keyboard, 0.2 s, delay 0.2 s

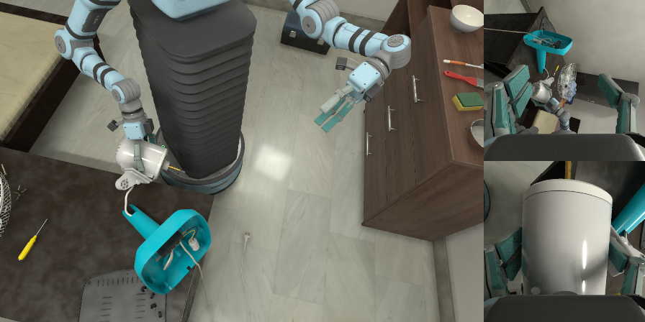R -236 889 478, 14 88 -45, -3 -45 -89, 105. L 246 567 437, -71 38 -59, -28 -92 -26, 94. Camera 966, 7 88 48, 100 -9 0

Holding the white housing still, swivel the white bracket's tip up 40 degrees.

R> a23 f2 s8 k1 q5 l1 x9
